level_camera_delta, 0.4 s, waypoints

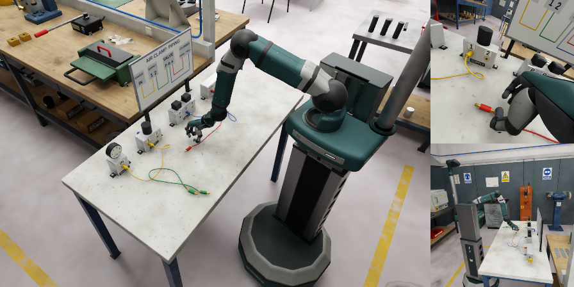R -116 1054 1029, -21 95 -24, -65 4 75, 13, tips 17 27 106, 17 66 108, 6 43 74. Base. Camera 1105, 0 72 69, 100 0 0

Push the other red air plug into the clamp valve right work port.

R497506498500499500501t499500500i500500500m500500499 B500500500
